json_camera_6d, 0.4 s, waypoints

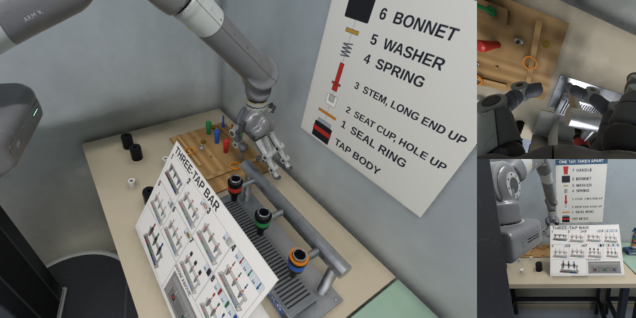R 40 -12 916, -6 77 64, 74 46 -49, 47, tips 0 -36 158, 30 124 157, 0 34 160, -30 124 157. Camera 703, 6 -76 -65
{"arm": {"position": [0.040, -0.012, 0.916], "rotation": [0.669, -0.447, 0.594, 0.741, 0.463, -0.486], "gripper": 0.047, "thumb": [0.000, -0.036, 0.158], "index": [0.030, 0.124, 0.157], "middle": [0.000, 0.034, 0.160], "ring": [-0.030, 0.124, 0.157]}}

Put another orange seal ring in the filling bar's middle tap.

{"arm": {"position": [-0.003, -0.016, 0.987], "rotation": [0.654, -0.460, 0.601, 0.755, 0.456, -0.472], "gripper": 0.047, "thumb": [0.000, -0.037, 0.158], "index": [0.030, 0.124, 0.158], "middle": [0.000, 0.034, 0.160], "ring": [-0.030, 0.124, 0.158]}}
